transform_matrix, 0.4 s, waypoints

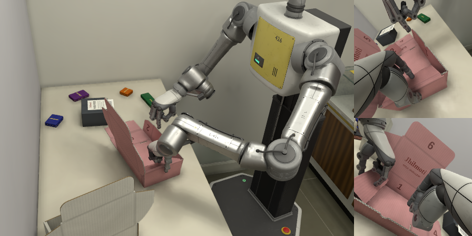R 558 -50 137, 24 5 -97, 96 12 25, 0, tips 22 47 87, 19 52 134, 7 47 80, -11 43 72. L 605 99 70, -12 1 -99, -12 99 3, 21, tips 15 -27 134, 17 -82 135, 7 -47 78, -11 -44 70. Base. Camera 1066 1034 1037, -39 -72 -58, -90 43 7
right matrix: -0.131 0.961 0.242 0.558 0.991 0.123 0.049 -0.050 0.017 0.246 -0.969 0.137; gripper: 0.000; thumb: 0.022 0.047 0.087; index: 0.019 0.052 0.134; middle: 0.007 0.047 0.080; ring: -0.011 0.043 0.072
left matrix: -0.986 -0.118 -0.118 0.605 -0.120 0.993 0.014 0.099 0.116 0.028 -0.993 0.070; gripper: 0.021; thumb: 0.015 -0.027 0.134; index: 0.017 -0.082 0.135; middle: 0.007 -0.047 0.078; ring: -0.011 -0.044 0.070
base: 0.000 0.000 0.000

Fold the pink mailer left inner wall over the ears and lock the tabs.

right matrix: 0.108 0.983 0.145 0.581 0.994 -0.106 -0.017 -0.101 -0.002 0.146 -0.989 0.134; thumb: 0.023 0.048 0.087
left matrix: -0.986 -0.118 -0.119 0.605 -0.120 0.993 0.016 0.100 0.116 0.030 -0.993 0.069; gripper: 0.020; thumb: 0.014 -0.029 0.134; index: 0.017 -0.081 0.135; middle: 0.007 -0.047 0.079; ring: -0.011 -0.044 0.069
